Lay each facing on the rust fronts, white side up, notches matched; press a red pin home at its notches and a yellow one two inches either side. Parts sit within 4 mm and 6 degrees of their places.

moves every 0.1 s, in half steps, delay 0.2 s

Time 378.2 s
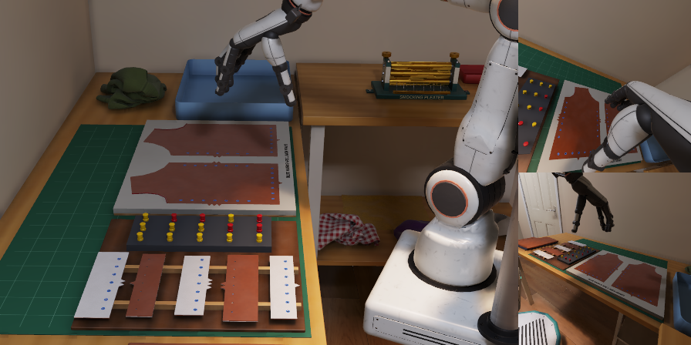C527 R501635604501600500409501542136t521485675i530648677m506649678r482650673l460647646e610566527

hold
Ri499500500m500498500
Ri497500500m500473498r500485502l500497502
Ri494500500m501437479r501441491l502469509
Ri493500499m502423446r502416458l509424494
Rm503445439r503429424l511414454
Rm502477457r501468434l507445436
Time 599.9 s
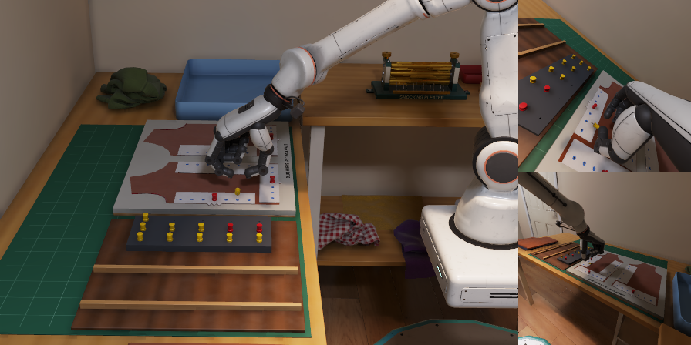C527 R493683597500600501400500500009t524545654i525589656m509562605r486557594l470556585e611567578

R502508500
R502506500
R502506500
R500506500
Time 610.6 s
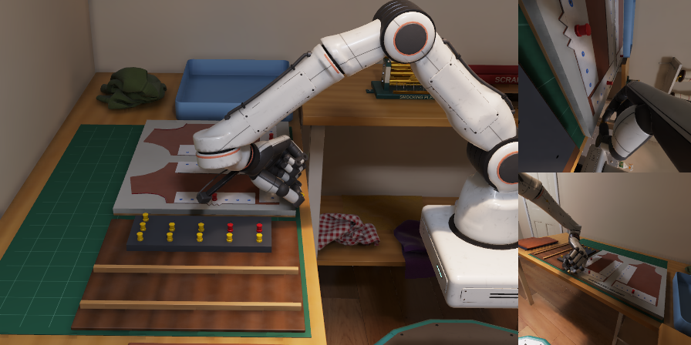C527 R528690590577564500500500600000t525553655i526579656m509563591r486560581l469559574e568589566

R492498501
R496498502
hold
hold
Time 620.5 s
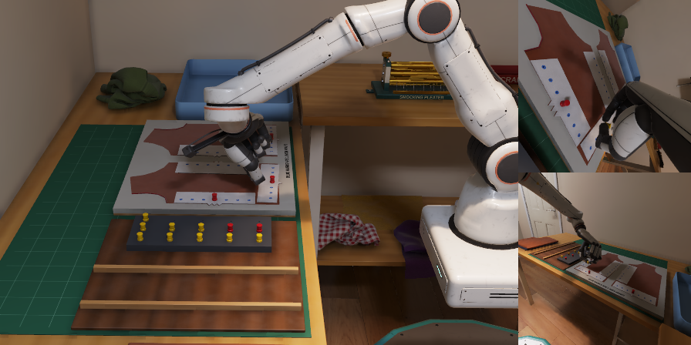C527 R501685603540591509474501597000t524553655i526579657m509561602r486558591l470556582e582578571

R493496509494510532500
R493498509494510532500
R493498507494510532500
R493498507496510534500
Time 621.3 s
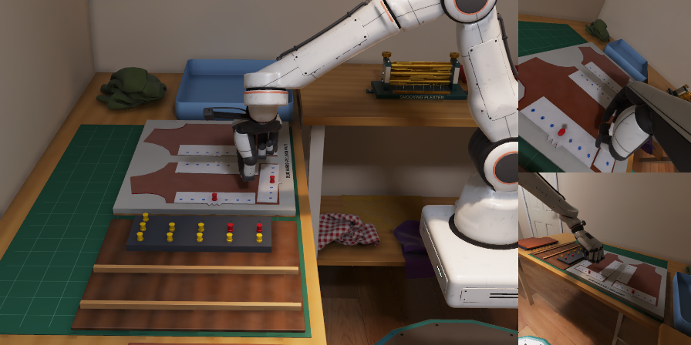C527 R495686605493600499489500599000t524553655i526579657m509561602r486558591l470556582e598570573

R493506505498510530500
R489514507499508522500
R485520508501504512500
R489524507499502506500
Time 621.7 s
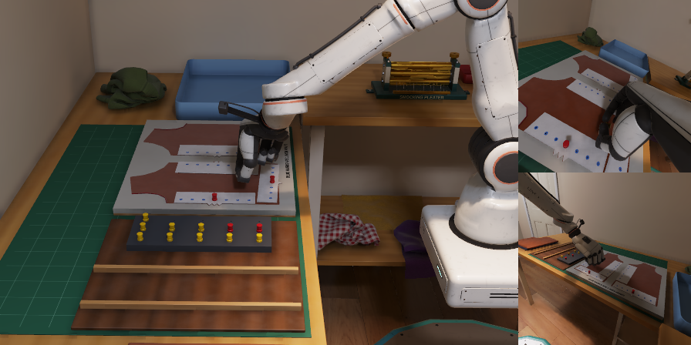C527 R492687607472596499495500600000t524553655i526579657m509561602r486558591l470556582e602569573

R498522502
R502514500
hold
hold
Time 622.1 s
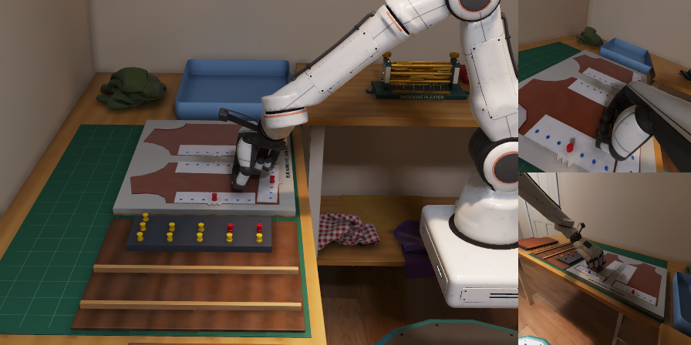C527 R490692607470595499496500600000t524553655i526579657m509561602r486558591l470556582e598570573

hold
Ri500499500
Rt501500500i500499500
Rt500499500i500501500
Rt500498500i500502500
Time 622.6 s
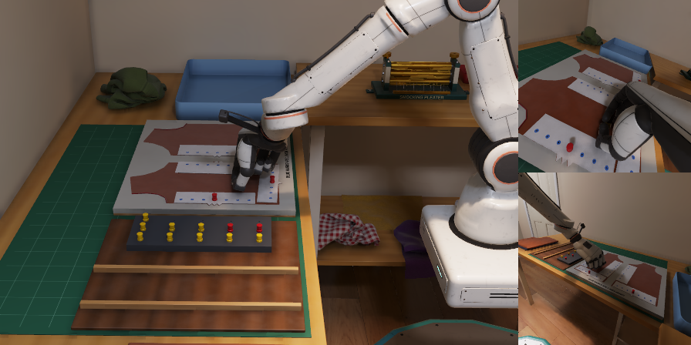C527 R490692607470595499496500600000t525553655i526579657m509561602r486558591l470556582e598570573

Rt500497500i500504500
Rt500492500i499508500m500500502r500500501l500500501
Rt500494500m500500503r500499502l500500502
hold
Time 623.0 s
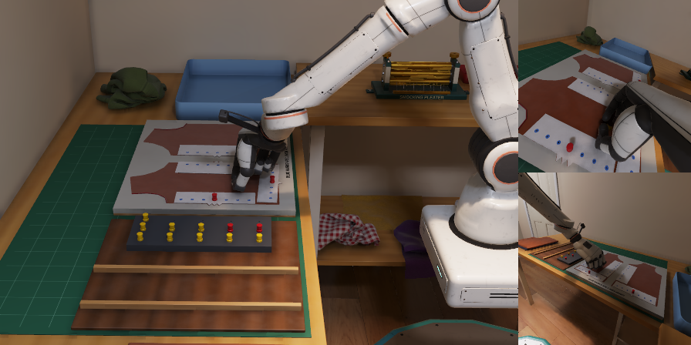C527 R490692607470595499496500600003t525549655i526584657m509562602r486558591l470556582e598570573

Rm499500502r500500502
hold
Rl500500501
hold
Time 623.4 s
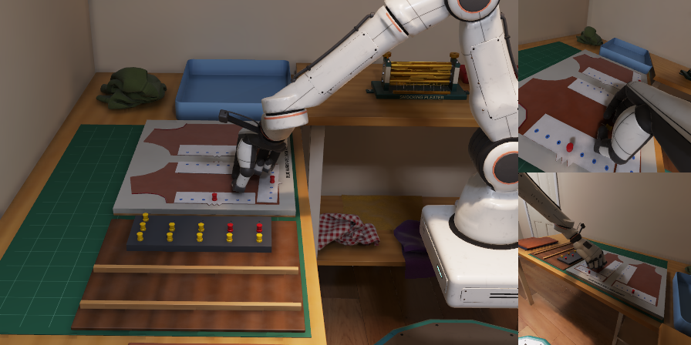C527 R490692607470595499496500600009t524545655i525588657m509561605r486557594l470556584e598570573

R502492500
R502482500
R502480500501500494500l501500500
R502486498502500486500
R502490498502500480500
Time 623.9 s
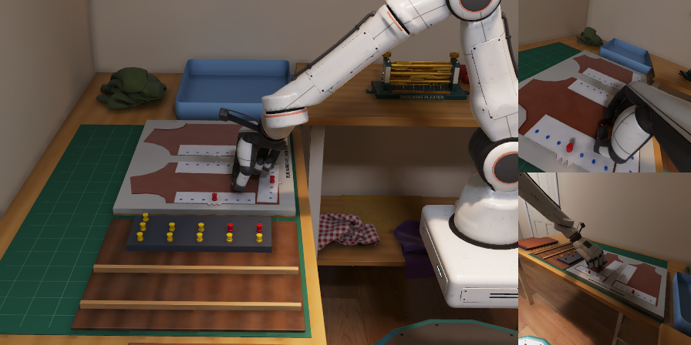C527 R490690607470595499496500600009t524545655i525588657m509561605r486557594l469556585e599570573

R504492498501502476500
R504494497501500474500
R504496497501500476500
R504498498500500480500
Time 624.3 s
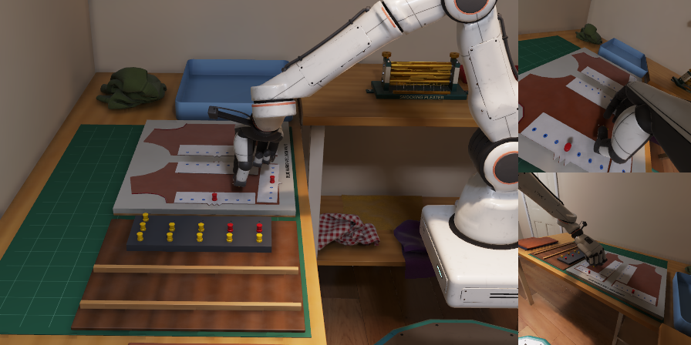C527 R492688607486599500497499600009t524545655i525588657m509561605r486557594l470556585e594572573

R504496498500500484500
hold
R502498500500500496500
hold
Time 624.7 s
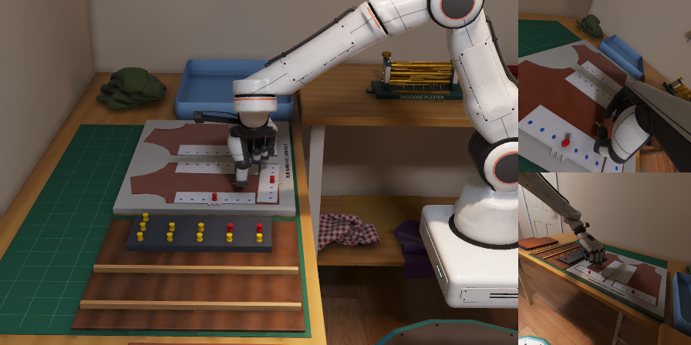C527 R493688606500600501497499600009t524545655i525588657m509561605r486557594l470556585e590574573

hold
hold
R502500500500502502500
R506504503500508502500
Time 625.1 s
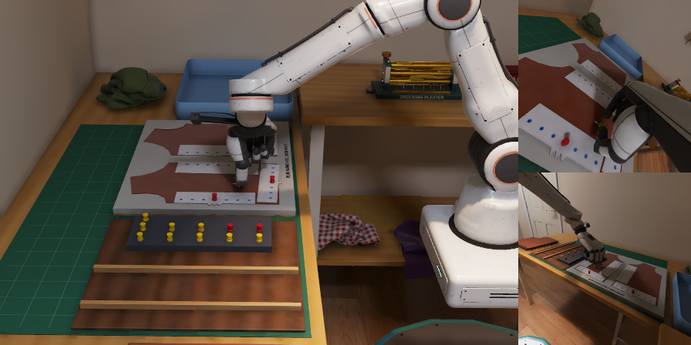C527 R493688606501600501497499600009t524545655i525588657m509561605r486557594l470556585e589574573

R510506503500512500500
R510506503498512500500
R506508501498508502500
R504510500
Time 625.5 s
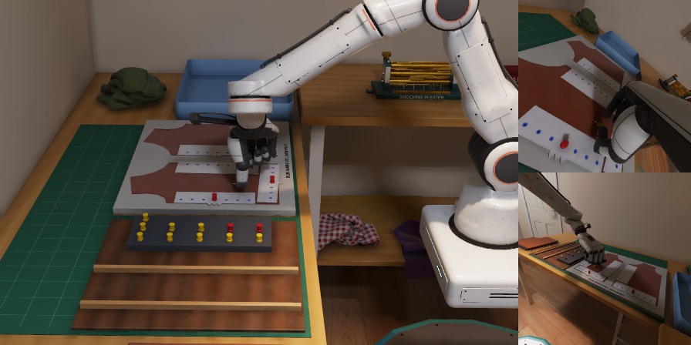C527 R494689607501600500504500600009t524545655i525588657m509561605r486557594l470556585e588575573

R502510500
R502510500
R502510500
R502508500
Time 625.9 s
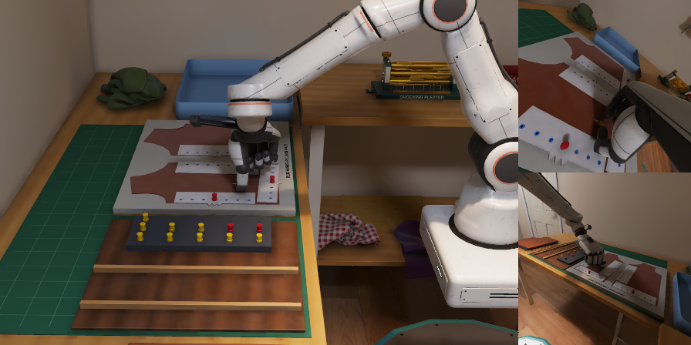C527 R495692607500600500506500600009t524545655i525588657m509561605r486557594l470556585e587575573

R502506500
R502506500
R502508500
R502498500
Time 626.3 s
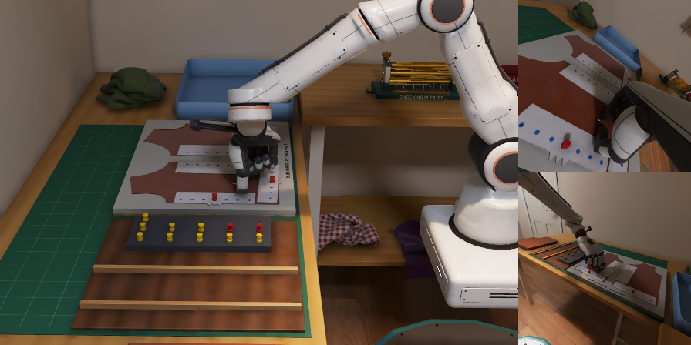C527 R495693607500600500506500600009t524545655i525588656m509561605r486557594l470556585e586576573

hold
Ri499501500
hold
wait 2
R502500500t500505500i501496501
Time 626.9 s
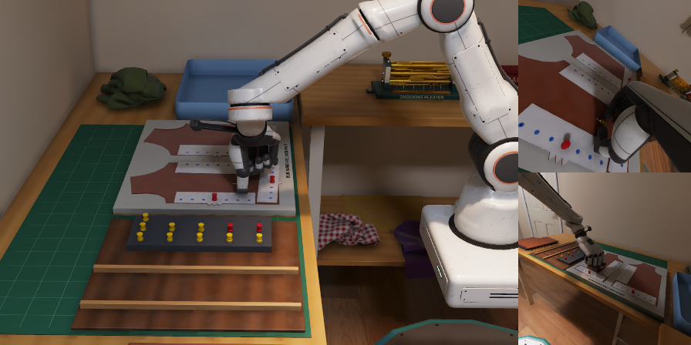C527 R495693607500600500506500600009t524545655i525588656m509561606r486557594l470556585e586576573

R502502500
Ri501495500
Rt500503500i500495500
Ri500495500
Rt500503500i500496501
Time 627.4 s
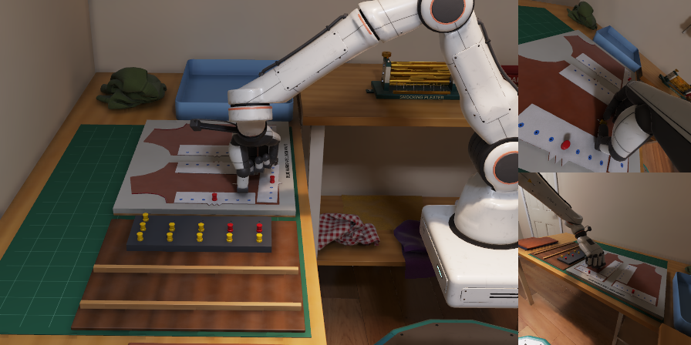C527 R495693607500600500506500600001t525550655i526583656m509561605r486557594l470556585e586576573

Rt500503500i500496501
Rt500500499i499500500
Rt500502498i500498498m500501498r500500498l500500498
R502500498t500503498i500497498m500500495r500500496l500500496
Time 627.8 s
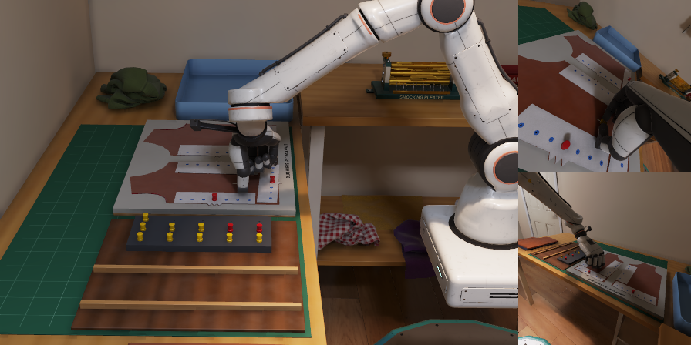C527 R495693607500600500506500600000t524551655i526580657m509561605r486557594l470556585e587575573

R502494498l501500496
R502488500m500500495r499500496l501501496
R502482500t501503499m500500496r499500496l501501496
R502478500i501497499m500500496r500500496
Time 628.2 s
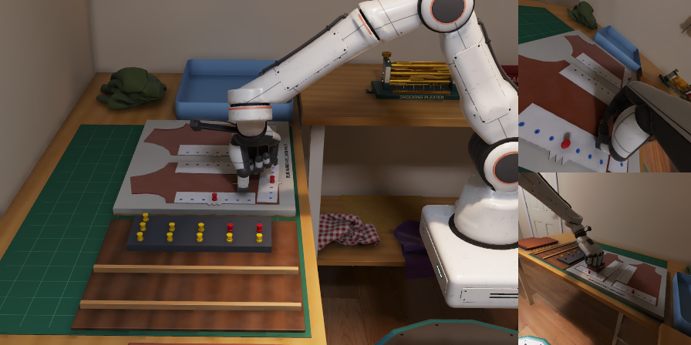C527 R495693607500600500506500600000t524552654i526580656m509562600r486557590l470556580e587575573

R500476500m500500496r500501496l500501497
R502476502m500500496r500501496l500501497
R502472502
R502470500t500504499i500497499m500501497r500501497l500501498
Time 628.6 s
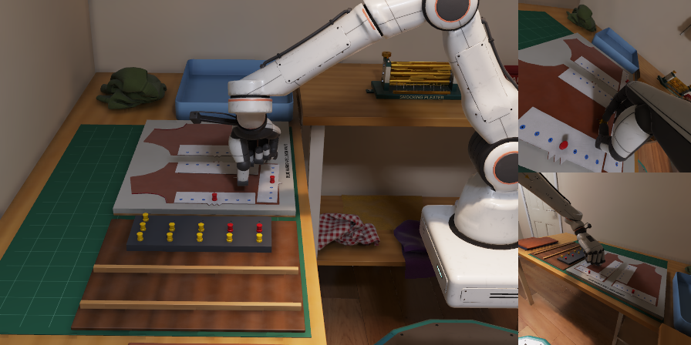C527 R495688607500600500506500600000t525552655i527579656m509562595r486558584l470558576e589574573

R502472500
R500484500r499502499
hold
R502500500
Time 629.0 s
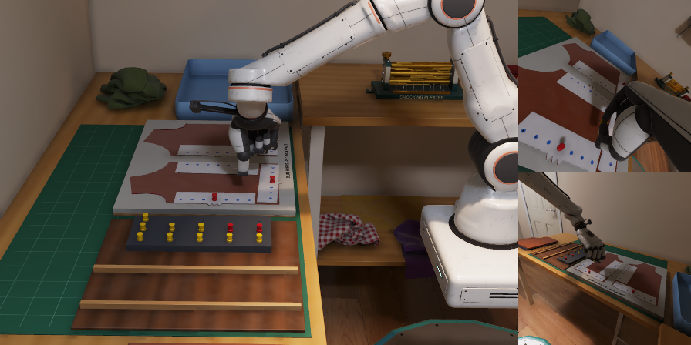C527 R495683607500600500506500600000t524552655i526580657m509563592r486559582l469559574e591573573

hold
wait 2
R506494499500500498500
R510488497500500496500
R514488498501500490500
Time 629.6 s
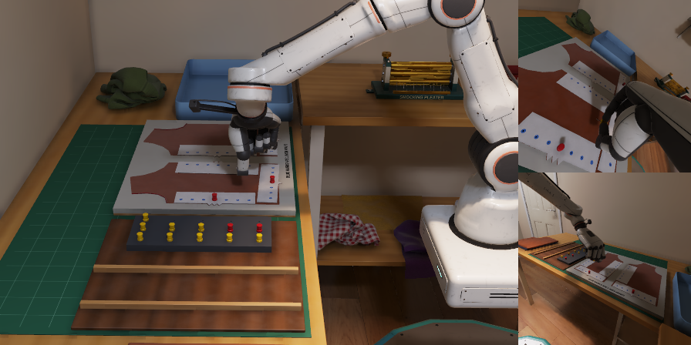C527 R495683607500600500506500600000t524552655i526580657m509563592r485560582l469559574e591573573

R519490496500500486500
R523492493498498482500
R527492493499498478500
R529494491499498474500
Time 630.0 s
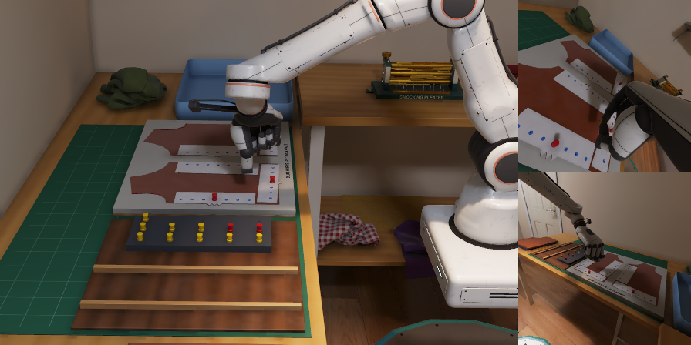C527 R498680606508600500506500600000t524552655i526580657m509563592r485560582l469559574e591574573

R529496491499498474500
R531498492499500474500
R531498492499500474500
R531500492499498474500
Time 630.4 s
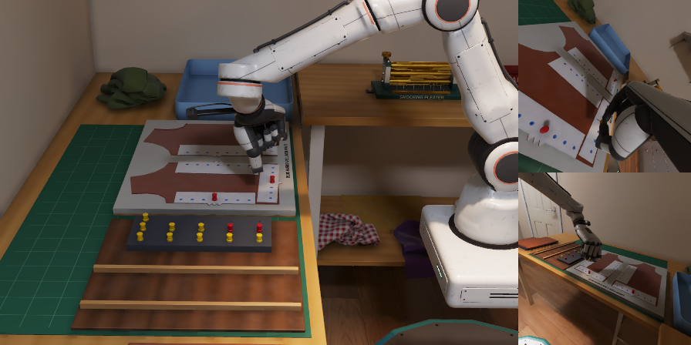C527 R506679604527596500504499600000t524552655i526580657m509563592r485560582l469559574e587575572

R531500492499498474500
R531504490499498474500
R529504489499498474500
R531504492499498474500
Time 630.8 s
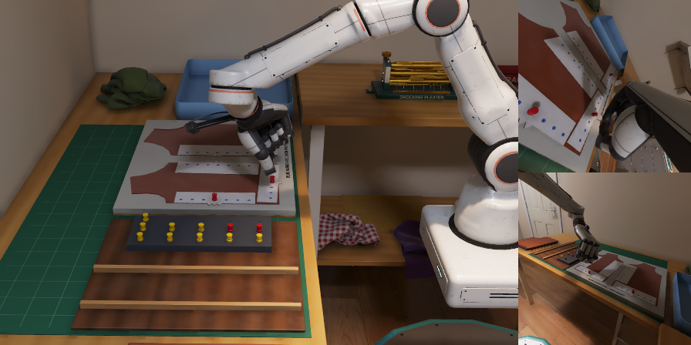C527 R513679602545589499503499600000t524552655i526580657m509563592r485560582l469559574e582578571

R533506492499498474500
R531508492499498474500
R531510492499500474500
R531514492499500474500
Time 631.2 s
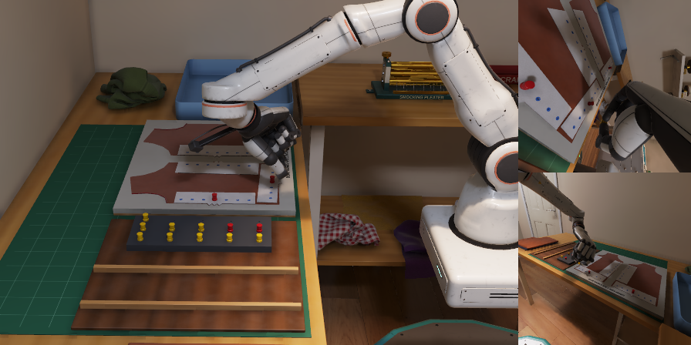C527 R521680599561579500501499600000t524552655i526580657m509563592r485560582l469559574e577581570

R529516491499498476500t501503499i501496498
R531524492500498482500
R531532494501500488500
R519532496
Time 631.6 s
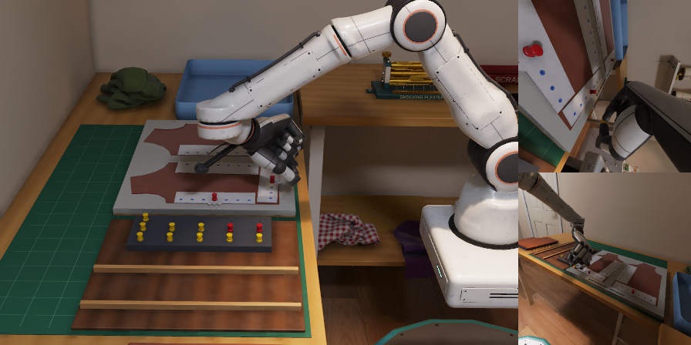C527 R528682597575566500500500600000t524552655i526579656m509563592r485560582l469559574e573585569

R506530499
R502518500
hold
hold
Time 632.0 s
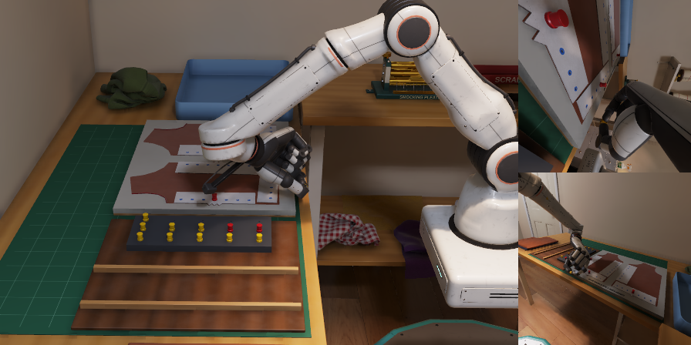C527 R531689597577563500500499600000t525552655i526579656m509563592r485560582l469559574e570587569

R494500501498498502500
R488500503
R486500502
R486500502
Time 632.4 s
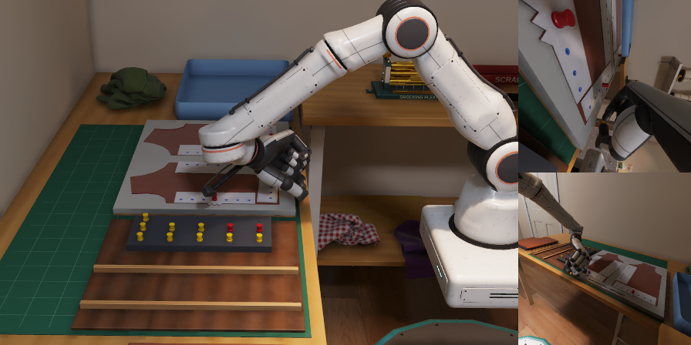C527 R530689597577564500499500600000t525552655i526579656m509563592r485560582l469559574e570587569

R488498501
R490498501
R492498501
R494498501
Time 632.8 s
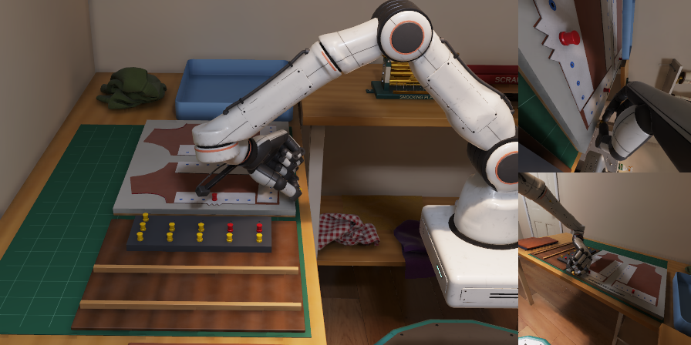C527 R527689597577564500500500600000t525553655i526579656m509563592r485560582l469559574e568589569

R496498500
hold
hold
hold
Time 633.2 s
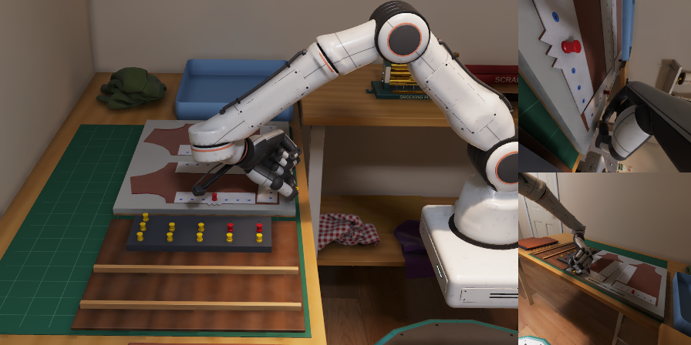C527 R525689597577564500499500600000t525552655i526579656m509563592r485560582l469559574e567590569

R508492501t501507497i501494497
R510482501t501510495i501491495
R504470500500498500500i501490495m500501499r500501499
R494464501500492498500t502511495i502490495m500501498r500501498l500500499
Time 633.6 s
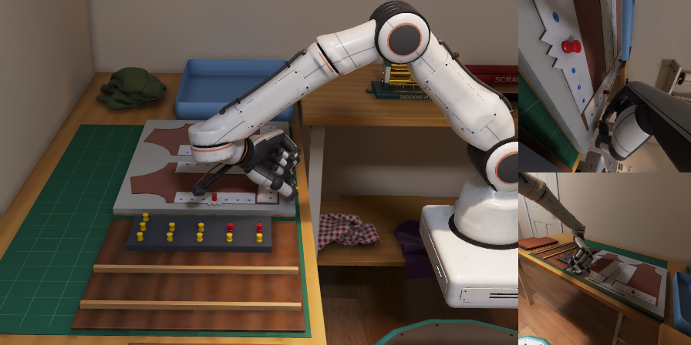C527 R526688597577564500499500600000t525552655i526579656m509563592r485560582l469559574e568588569

R480472502500480496500l500501499
R469488502501472494500r500501498l500501499
R466496502501466494500t501511495m500500499
R464500500503464494500
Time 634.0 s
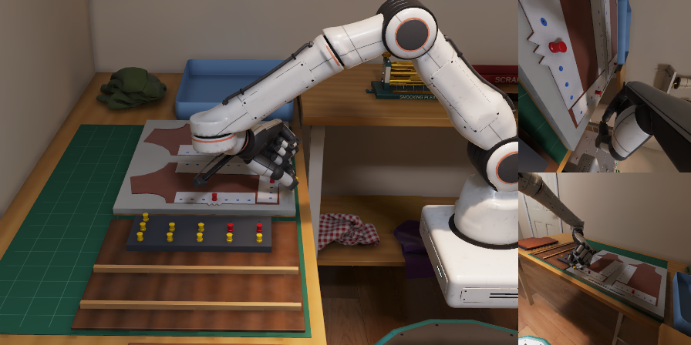C527 R523682597578563508489500599000t525553655i527579656m509564590r486561580l469559573e570587567

R470502500502470496500
R473504503500474498500
R477504503500482500500
R484506502500490500500
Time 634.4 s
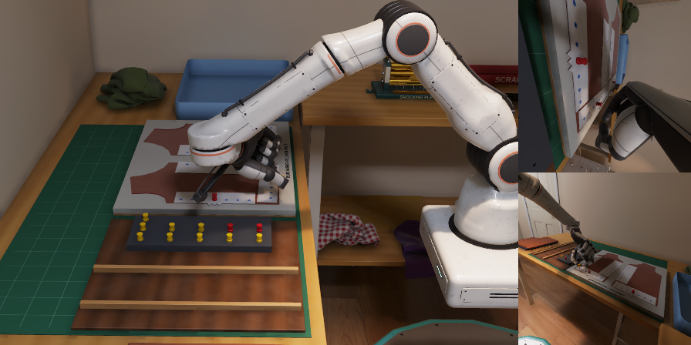C527 R515683599576559528466500594000t525553655i527579657m509564589r486561580l468560573e569588564

R492504503
hold
hold
hold
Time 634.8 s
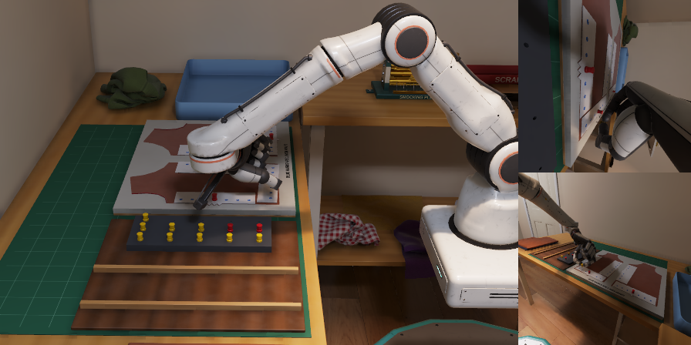C527 R512684599575558533459500591000t525553655i527579657m509564589r486561580l468560573e568589563

hold
R498504498502500496500
R495508495505502493500
R496508498502500498500
R504504500497498506500
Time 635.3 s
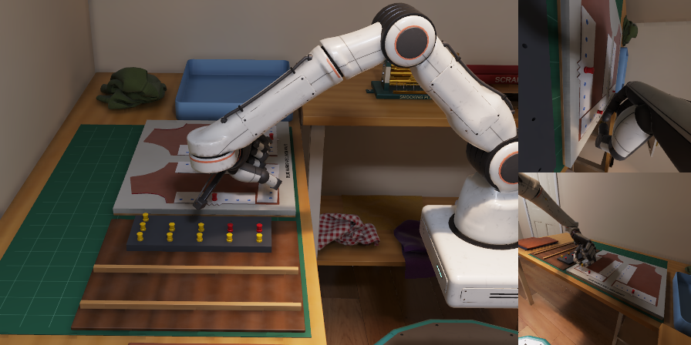C527 R511684599576556533460500592000t525553655i527579657m509564589r486561580l468560573e566591563

R506502503497500506500
R502502502500500504500
hold
hold
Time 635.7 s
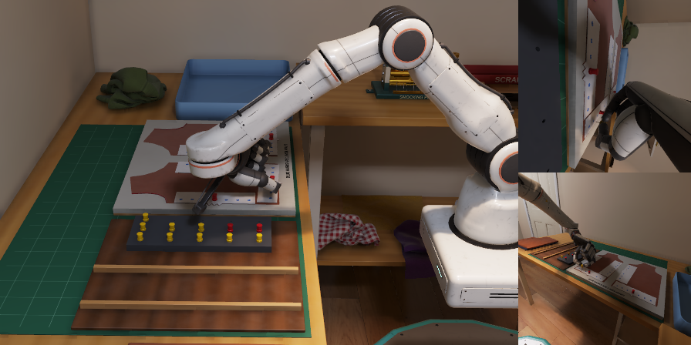C527 R511686599574558533460499591000t525553655i527579657m509564589r486561580l468560573e567590563

hold
R502500500498500500500
R502502500
R502502500
R502502500
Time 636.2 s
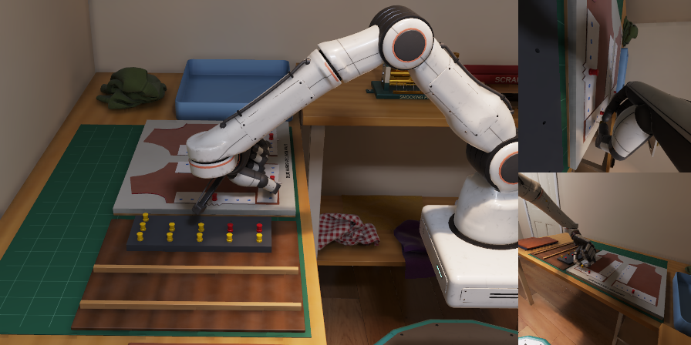C527 R511686599574558533459500591000t525553655i527579657m509564589r486561580l468560573e567590563

hold
R504500502
hold
R506498503
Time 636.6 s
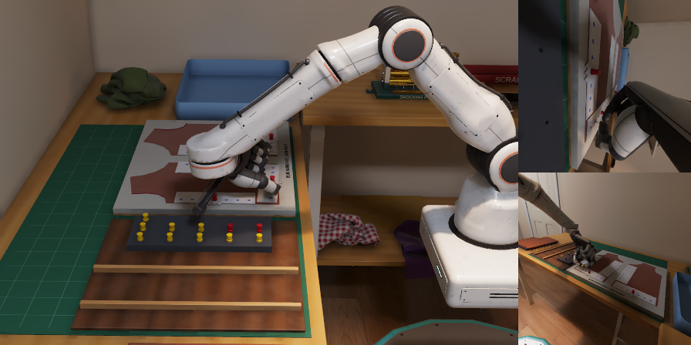C527 R511687599574558533459500591000t525553655i527579657m509564589r486561580l468560573e567590563

hold
hold
hold
R504500500
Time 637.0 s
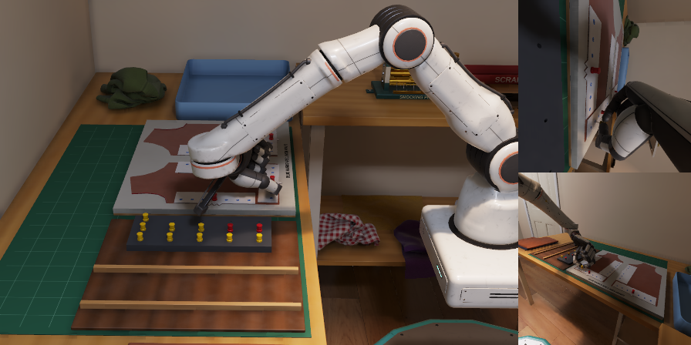C527 R512687599574558533459500591000t525553655i527579657m509564589r486561580l468560573e567590563

hold
R502498500500500498500
hold
R502500502
hold
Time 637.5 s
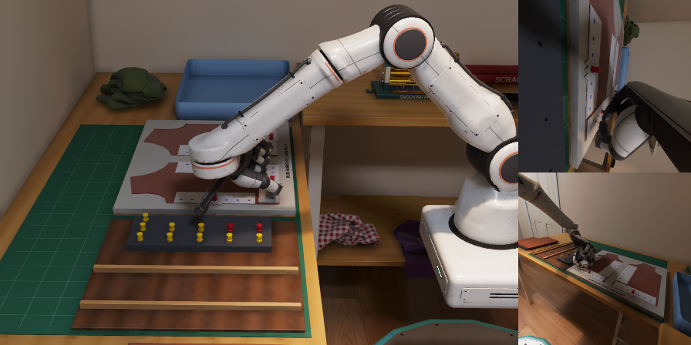C527 R512687599575558533459500591000t525553655i527579657m509564589r486561580l468560573e567590563

R502500500
R502500500
R502502500
hold
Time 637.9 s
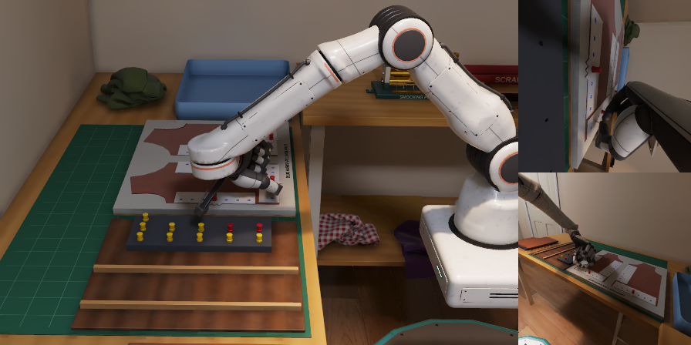C527 R512687599575558533459500591000t525553655i527579657m509564589r486561580l468560573e567590563

hold
hold
R502500500500500502500
hold
R502500502500500502500
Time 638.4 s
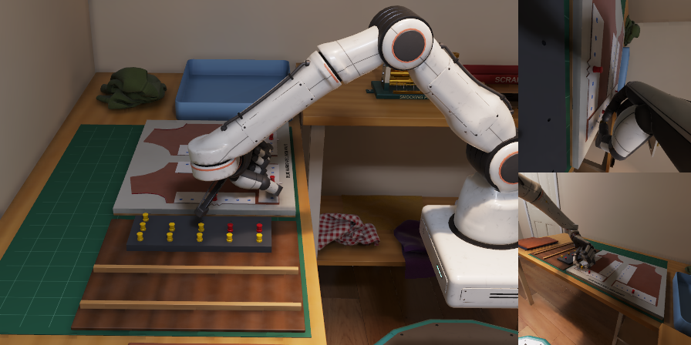C527 R512687599575558533459500591000t525553655i527579657m509564589r486561580l468560573e567590563

R502502502
R502502500
R502504500
R500504500
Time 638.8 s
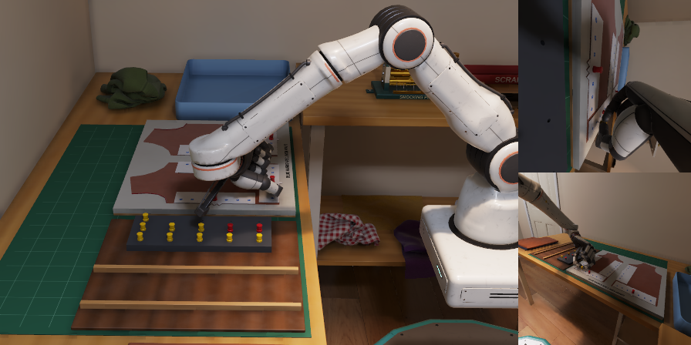C527 R513688599574559533459500591000t525553655i527579657m509564589r486561580l468560573e567590563

R500504500
R502502500
hold
hold
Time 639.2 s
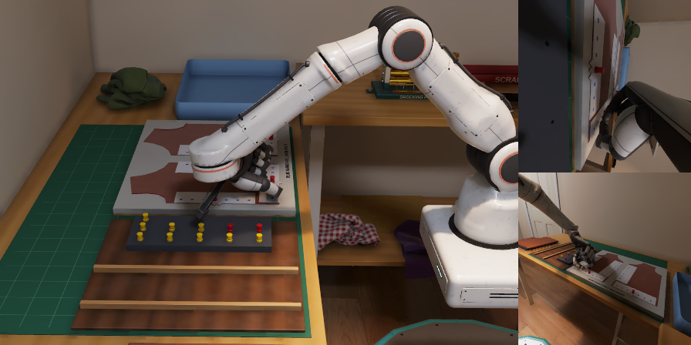C527 R512689599574559533459500591000t524553655i526579657m509564589r486561580l468560573e567591563

Rt502507496i501492495
Rt501503499i501497499
Rt500499500i500501500
Ri500502500
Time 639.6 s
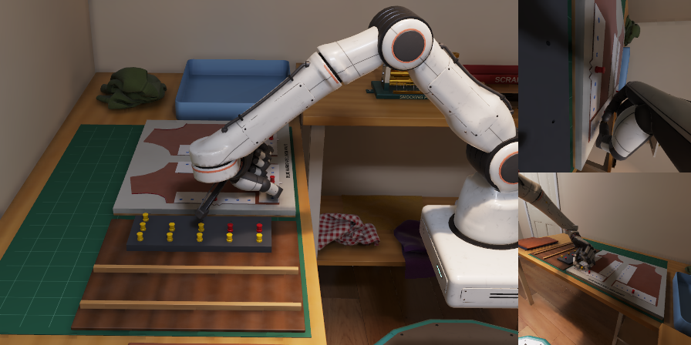C527 R513689599574559533459500591000t524553655i526579657m509564589r486561580l468560573e567590563

Rt500497500i500502500
Rt500497500i500503500
Rt500494500i499506500m500499503r500499502l500499502
Rt500494500i498507500m500499508r500500505l500500504
